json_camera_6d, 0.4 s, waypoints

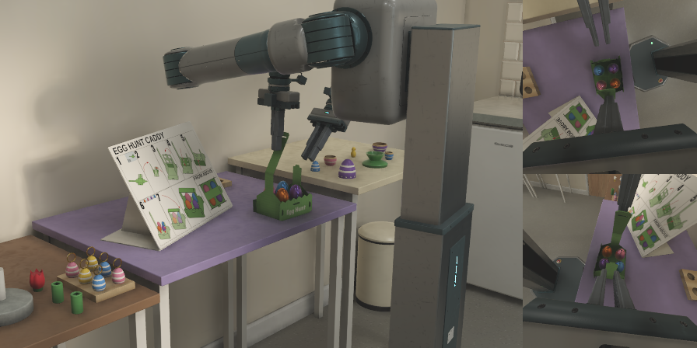R 149 -57 2139, -48 83 -29, -73 -19 66, 16. L 45 -83 2029, -4 97 22, 70 18 -69, 0. Base. Camera 661, 0 -97 -26
{"right": {"position": [0.149, -0.057, 2.139], "rotation": [-0.490, -0.525, -0.696, -0.731, -0.188, 0.657], "gripper": 0.016}, "left": {"position": [0.045, -0.083, 2.029], "rotation": [0.714, -0.128, 0.689, 0.699, 0.183, -0.691], "gripper": 0.000}, "base": [0.000, 0.000, 0.000]}

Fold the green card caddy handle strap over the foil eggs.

{"right": {"position": [0.134, -0.023, 2.137], "rotation": [-0.500, -0.558, -0.662, -0.700, -0.189, 0.689], "gripper": 0.000}, "left": {"position": [0.038, -0.035, 2.035], "rotation": [0.711, -0.085, 0.698, 0.699, 0.189, -0.689], "gripper": 0.000}, "base": [0.000, 0.000, 0.000]}
